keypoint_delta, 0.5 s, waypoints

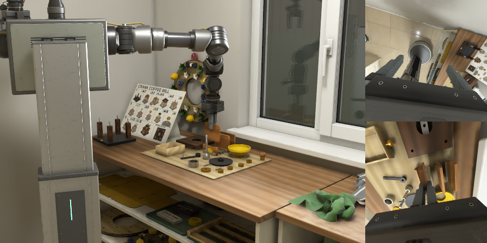R 139 529 2157, 0 100 0, 75 0 66, 7. L -730 102 2082, 0 100 0, 72 0 69, 110. Base. Camera 666, 0 23 97, 100 1 0

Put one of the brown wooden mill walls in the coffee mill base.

R336440598505501503495501493 L500500501 B500500500
